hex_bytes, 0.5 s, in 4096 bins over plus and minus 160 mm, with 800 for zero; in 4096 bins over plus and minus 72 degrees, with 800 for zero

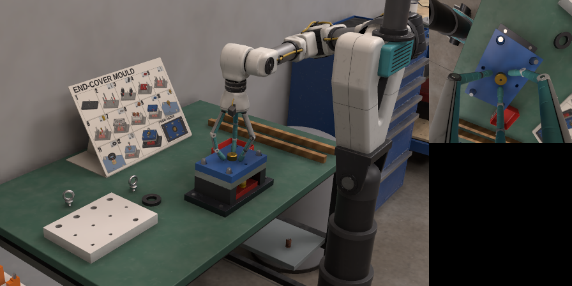R 73 760 1561, 0 100 0, -80 0 61, 43, tips 0 -28 200, 24 14 200, -25 14 199. Base. Camera 1735, 1 42 91, 100 -3 0

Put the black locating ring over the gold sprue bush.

91E8CA69480080080094980073A8018A28667FF75E8627FF800800800
